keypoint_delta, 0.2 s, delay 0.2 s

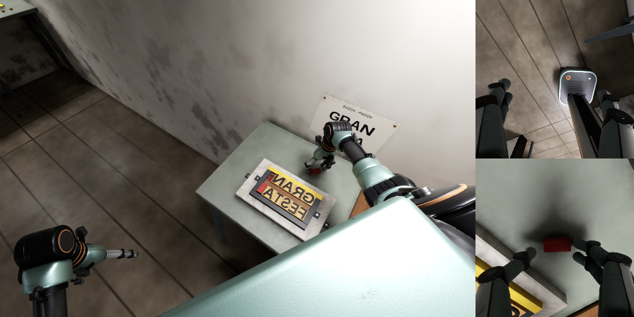R 348 769 499, -1 100 -1, 97 1 24, 56, tips 0 -37 146, 12 36 146, -12 36 147. L -382 674 97, 0 100 0, 91 0 40, 126, tips 0 75 145, 12 -74 147, -12 -74 147. Base. Camera 1676, 0 81 58, 100 0 0

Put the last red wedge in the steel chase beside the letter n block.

R502520501496501501506500501t500500500i500500500m500500500 L500500500500500500500500500 B500500500
